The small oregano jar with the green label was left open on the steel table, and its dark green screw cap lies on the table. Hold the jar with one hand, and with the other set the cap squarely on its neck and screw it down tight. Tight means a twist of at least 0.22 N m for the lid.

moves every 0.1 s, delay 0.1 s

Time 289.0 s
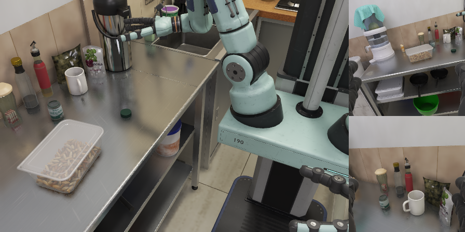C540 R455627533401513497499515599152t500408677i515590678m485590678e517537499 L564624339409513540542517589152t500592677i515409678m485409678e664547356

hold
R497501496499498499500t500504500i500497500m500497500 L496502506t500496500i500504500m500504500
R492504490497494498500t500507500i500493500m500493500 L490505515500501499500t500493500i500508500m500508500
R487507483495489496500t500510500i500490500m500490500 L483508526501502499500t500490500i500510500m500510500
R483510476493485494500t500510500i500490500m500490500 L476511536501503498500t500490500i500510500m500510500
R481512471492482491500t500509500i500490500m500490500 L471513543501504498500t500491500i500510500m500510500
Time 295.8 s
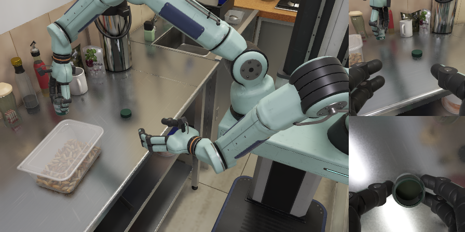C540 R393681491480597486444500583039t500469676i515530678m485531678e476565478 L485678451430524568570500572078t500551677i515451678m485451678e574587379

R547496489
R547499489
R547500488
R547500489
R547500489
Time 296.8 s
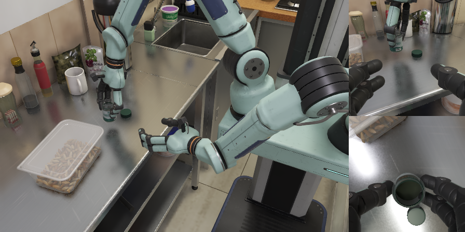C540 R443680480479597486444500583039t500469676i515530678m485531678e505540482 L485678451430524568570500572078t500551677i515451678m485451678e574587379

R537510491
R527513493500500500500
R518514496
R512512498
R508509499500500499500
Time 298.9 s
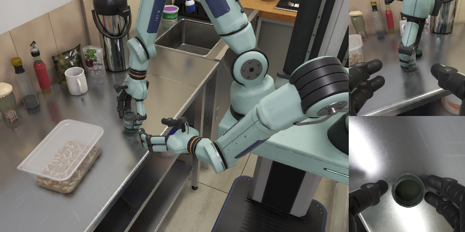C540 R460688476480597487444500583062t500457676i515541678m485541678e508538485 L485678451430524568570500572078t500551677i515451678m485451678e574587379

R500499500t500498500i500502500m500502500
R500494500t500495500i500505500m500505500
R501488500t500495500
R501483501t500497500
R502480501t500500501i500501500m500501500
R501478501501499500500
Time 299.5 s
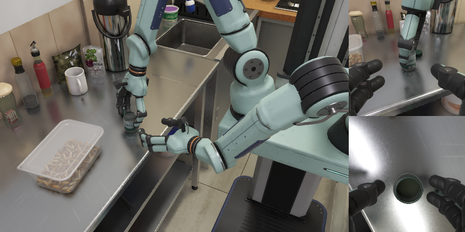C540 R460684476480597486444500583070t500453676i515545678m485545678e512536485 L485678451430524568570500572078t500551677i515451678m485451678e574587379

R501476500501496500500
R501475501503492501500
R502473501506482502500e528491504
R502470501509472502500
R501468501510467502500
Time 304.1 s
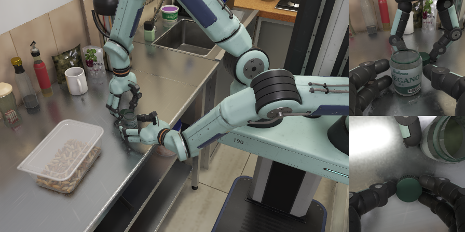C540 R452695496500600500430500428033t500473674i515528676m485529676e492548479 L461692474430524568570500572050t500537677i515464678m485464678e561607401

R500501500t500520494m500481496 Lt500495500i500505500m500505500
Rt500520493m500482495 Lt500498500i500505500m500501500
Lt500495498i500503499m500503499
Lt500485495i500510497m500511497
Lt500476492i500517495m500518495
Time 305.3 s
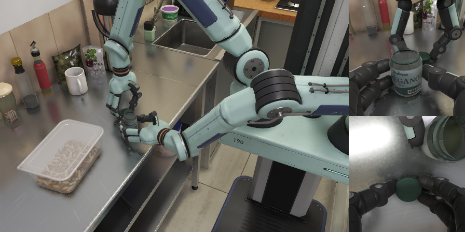C540 R452695496500600500430500428033t500472675i515527677m485528677e493548479 L461692474430524568570500572042t500532676i515468678m485467678e561607401

R501475500501495503500
R500471500502487505500
R500469500503479507500
R501468500504474507500
R502468499505474507500
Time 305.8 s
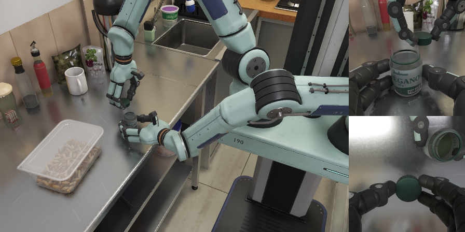C540 R452680497490600502448497414033t500472675i515527677m485528677e506539482 L461692474430524568570500572042t500532676i515468678m485467678e561607401

R503471494505474505500
R505474488505474503500
R507483481504474501500
R510493474504474499500
R512500471504474497500
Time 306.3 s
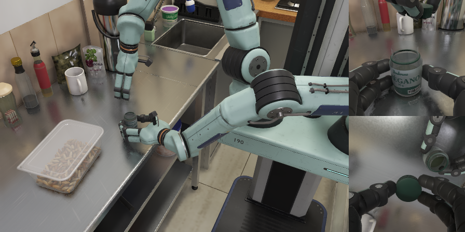C540 R455667491482598503494502400033t500472675i515527677m485528677e525532490 L461692474430524568570500572042t500532676i515468678m485467678e561607401

R512503471503475497500
R510505475502478496500
R508508480501481496500
R504510487500488496500
R502509494500494497500
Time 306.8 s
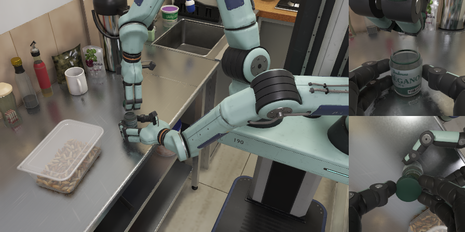C540 R460670478487599501535506406033t500472675i515527677m485528677e524532490 L461692474430524568570500572042t500532676i515468678m485467677e561607401

R501506498
hold
hold
hold
R500504500500497500500
R500508499501493500500
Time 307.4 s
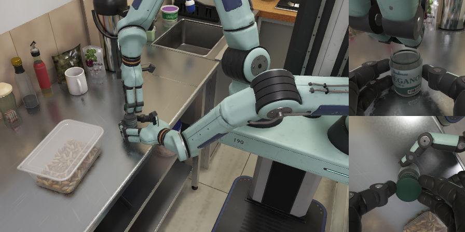C540 R461672477489599501537505407033t500472675i515527677m485528677e521532488 L461692474430524568570500572042t500532676i515468678m485467677e561607401

R499508499501490500500
R497505500501488500500
R496502500502484500500
R495501500502481499500
R495501500502480496500
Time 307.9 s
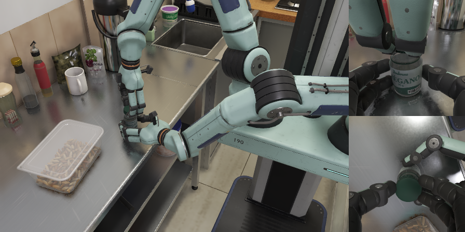C540 R460675477489599501555507417033t500472675i515527677m485528677e518533485 L461692474430524568570500572042t500532676i515468678m485467677e561607401

R496502501501480495500
R497503500500480494500 Lt500476492i500520494m500520495
R498504500500481495500
R499504500500485496500
R500503500499490498500
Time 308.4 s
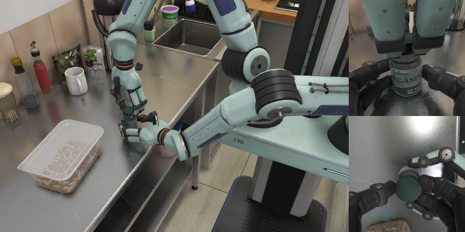C540 R459677477498600500581502442033t500472675i515527677m485528677e512535482 L461692474430524568570500572042t500532676i515468678m485467678e561607401

R500502500
R500502501500499500500
hold
hold
R500501500500512500500
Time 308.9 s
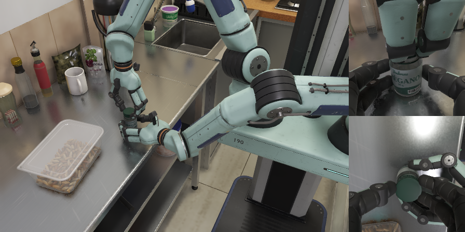C540 R459678477500600500586500450033t500472675i515527677m485529677e511536481 L461692474430524568570500572042t500532676i515468678m485467678e561607401

R501501500500525500500
R501501500500535500500
R501501500500541500500
R501501500500544500500
R501501500500544500500
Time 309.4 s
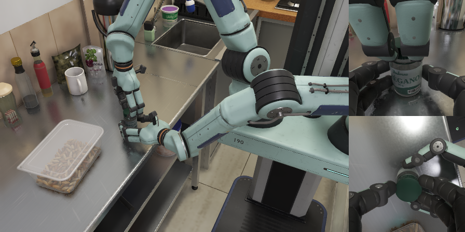C540 R459678477500600499562500421033t500472675i515527677m485528677e511536481 L461692474430524568570500572042t500532676i515468678m485467678e561607401

R502501499500544500500
R502501499500544500500
R501501499500544500500
R501501498500544500500
R501501498500543500500
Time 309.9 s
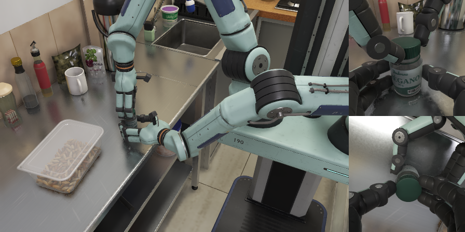C540 R460678476499600500479499402033t500472675i515527677m485528677e511536480 L461692474430524568570500572042t500532676i515468678m485467678e561607401

R501501498500543500500
R500501498500544499500
R500501498500544499500
R500501498500543500500
R500501498500543500500
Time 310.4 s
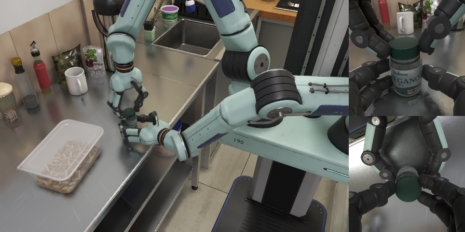C540 R460678476500600500416500446033t500472675i515527677m485528677e511536479 L461692474430524568570500572042t500532676i515468678m485467678e561607401

R499501498500544500500
R499501497500544500500
R499501498500545500500
R498501498500546500500
R498501498500547500500
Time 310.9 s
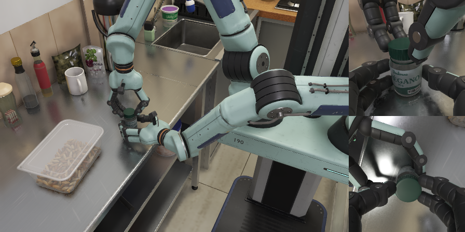C540 R460678475500600500401500514033t500472675i515527677m485528677e511536477 L461692474430524568570500572042t500532676i515468678m485467678e561607401

R498501499500547500500
R498501499500548500500
R497501499500549500500
R497501500500551501500
R498501500500552501500
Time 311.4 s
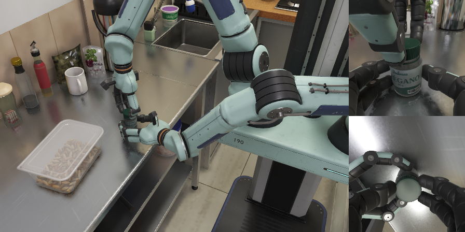C540 R459678475500600500454500589033t500472675i515527677m485528677e510536474 L461692474430524568570499572042t500532676i515468678m485467678e561607401

R498501500499552500500
R498501501499552500500
R498501501500547500500
R499501501500539500500i500486497m500481494
R499501501500530500500
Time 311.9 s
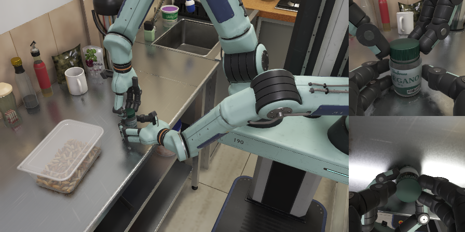C540 R458678475500600500542500591033t500472675i515526677m485529677e509536467 L461692474431524568570500572042t500532676i515468678m485467678e561607401

R499500500500522500500
R500500500500513500500 Li500521493m500522493
hold
hold
hold
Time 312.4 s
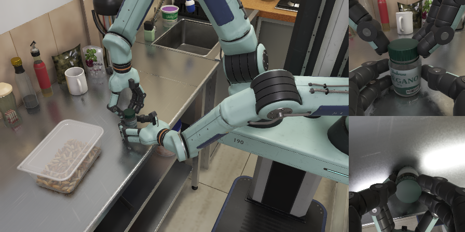C540 R458678476500600500569500572032t500472675i515525677m485529677e508537462 L461692474431524568570500571042t500531675i515467678m485466678e561607401

Lt500489497i500511497m500511497
Lt500499500i500501500m500501500
Lt500501500i500499500m500499500
hold
Lt500501500i500500499m500500499
Lt500501500i500500499
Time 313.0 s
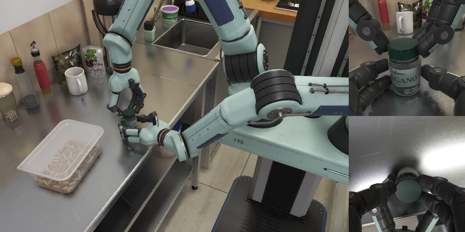C540 R458678476500600500569500572032t500472675i515525677m485529677e508537462 L461692474431524568570500571046t500533676i515465679m485463679e561607401

L500500500t500505500i500496500m500497500
Lt500510501i500493500m500493500
Lt500508501i500493500m500493500
Li500497500m500497500
hold
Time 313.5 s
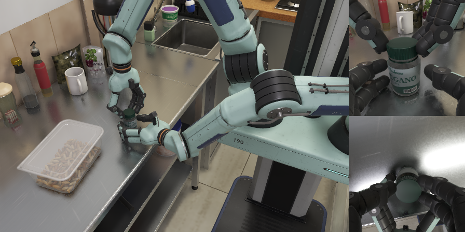C540 R458678476500600500570500572032t500472675i515526677m485529677e508537462 L461692474431524568570500572058t500540676i515460678m485459678e560607401

Lt500501500m500501500
L504498496t500504500i500497500m500498500
L511495489t500508500i500493500m500494500
L520490480t500510500i500490500m500491500
L528485472t500511500i500489500m500489500
R497498501 L531481468
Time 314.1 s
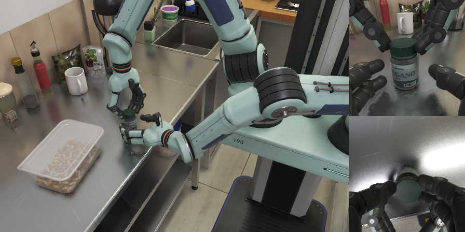C540 R458678476500600500570500572032t500472675i515526677m485529677e508537462 L466690470430524567569500572074t500549677i515452678m485453678e562603397

R491494502 L531480469
R481490504 L526482474
R470487507 L519486482
R461489510e481513486 L511491489
R454493511e473520483
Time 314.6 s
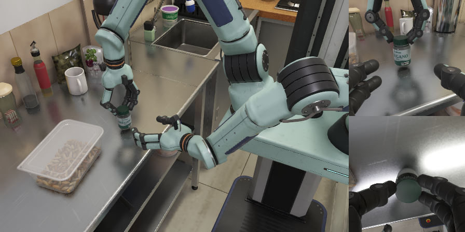C540 R452675477500600500570500572032t500472675i515526677m485529677e506538461 L479681457430524567569500572089t500556677i515445678m485445678e571590385

R450497511
R449499512
R449500513
R448500513
R448499513
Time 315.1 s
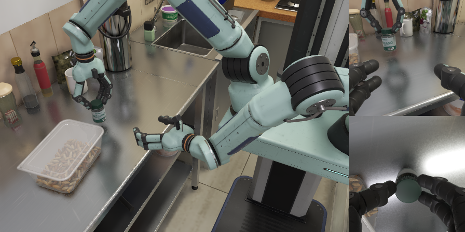C540 R425673483501600500570499572032t500472675i515526677m485529677e490551454 L481680455430524567569500572089t500556677i515445678m485445678e571589383

R448499513
R450500512
R453501511
R456502510
R462505509
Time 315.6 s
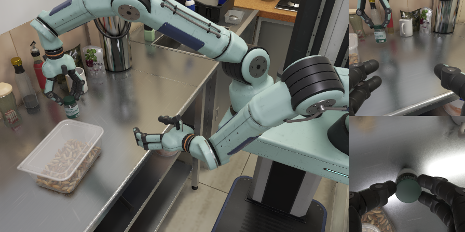C540 R398673489501600500570499572032t500472675i515526677m485529677e473571456 L481680455430524567570500572089t500556677i515445678m485445678e571589383

R469508508
R477508506
R484507504
R490505502
R494504501
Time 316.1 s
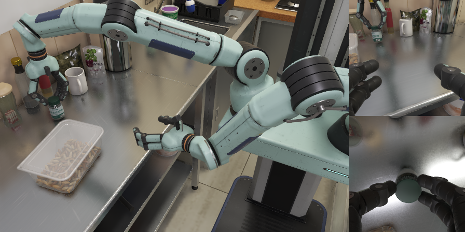C540 R383677493501600500570500572032t500472675i515526677m485529677e464588463 L481680455430524568570500572089t500556677i515445678m485445678e571589383

hold
R499500500
hold
hold
Rt500515495i500490497m500484495
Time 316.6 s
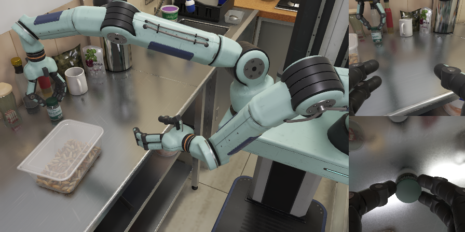C540 R381678493500600500570500572032t500472675i515526677m485529677e463590464 L481680455430524568570500572089t500556677i515445678m485445678e571589383

Rt500505499i500497499m500495499
Rt500499500i500501500m500501500
hold
Ri500501500m500501500
Rt500500499i500501500
Rt500498500i500503500m500503500
Rt500492500i500510500m500507500
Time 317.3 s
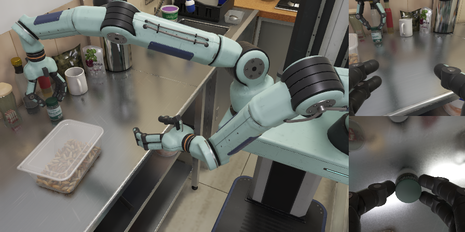C540 R381678493500600500570500572037t500470675i515528678m485531677e463590464 L481680455430524568570500572089t500556677i515445678m485445678e571589383

Rt500490501i500510500m500508500
Rt500493501i500507500m500505500
R500499500m500501500
R500493500t500496501i500504501m500503501
R501485500500500501500t500493501i500507501m500506501
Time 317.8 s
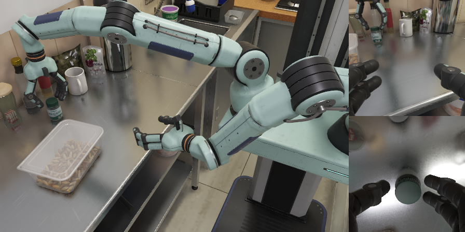C540 R381678493500600500570500572055t500461676i515538678m485539678e463590464 L481680455430524568570500572089t500556677i515445678m485445678e571589383

R503474500501500505500
R505467499501500509500t500496500i500504500m500504500
R508461498502500513500
R511459499502500514500
R513463498502500513500
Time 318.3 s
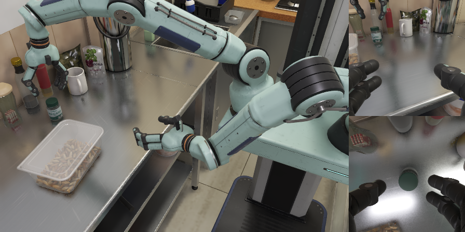C540 R382665493488599501569508572067t500454677i515544678m485544678e471574460 L481680455430524568570500572089t500556677i515445678m485445678e571589383

R512469499502501511500
R509478499502500508500
R507486499501500505500
R504493499
hold
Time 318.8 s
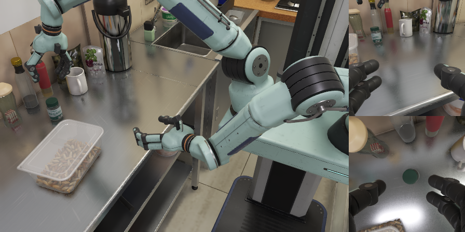C540 R387650492470595503567519572068t500454677i515544678m485545678e486554459 L481680455430524568570500572089t500556677i515445678m485445678e571589383

R500500500500500500500
R500500500
hold
hold
hold
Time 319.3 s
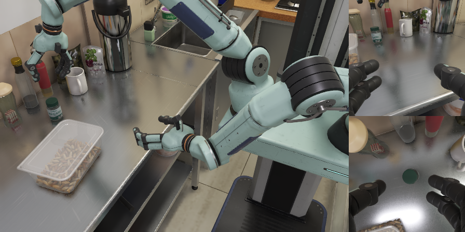C540 R388650492469595504567519572068t500454677i515544678m485545678e487553459 L481680455430524568570500572089t500556677i515445678m485445678e571589383

hold
hold
hold
hold
hold
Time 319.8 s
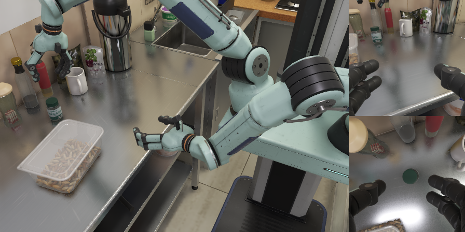C540 R388650492469595504567519572068t500454677i515544678m485545678e487553459 L481680455430524568570500572089t500556677i515445678m485445678e571589383

hold
hold
hold
hold
hold
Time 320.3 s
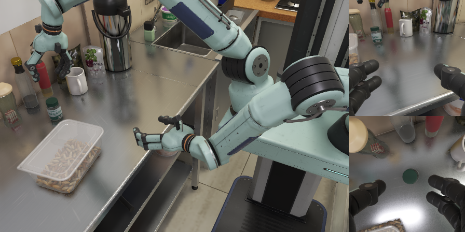C540 R388650492469595504567519572068t500454677i515544678m485545678e487553459 L481680455430524568570500572089t500556677i515445678m485445678e571589383

done
